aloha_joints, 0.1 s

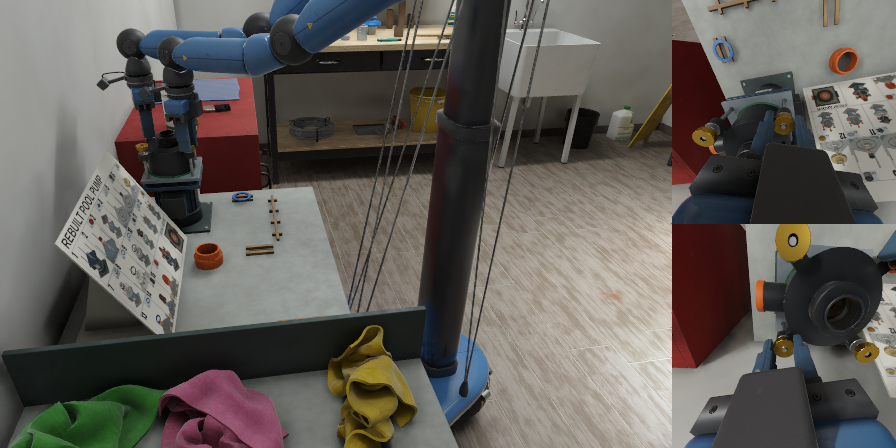R joints 6 43 49 0 -92 163, 670 -277 249, 0 0 -100, -19 98 0, 27. L joints -38 49 37 0 -87 -166, 565 -159 248, 0 0 -100, 41 91 0, 28. Torso joints 833. Base. Camera 483 1106 724, -20 -84 -50, -97 23 1
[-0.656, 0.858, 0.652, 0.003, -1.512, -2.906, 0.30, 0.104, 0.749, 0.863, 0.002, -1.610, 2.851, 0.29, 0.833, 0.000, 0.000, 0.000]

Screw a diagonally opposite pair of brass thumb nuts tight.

[-0.654, 0.857, 0.654, 0.003, -1.514, -2.900, 0.46, 0.105, 0.751, 0.858, 0.002, -1.607, 2.851, 0.45, 0.833, 0.000, 0.000, 0.000]
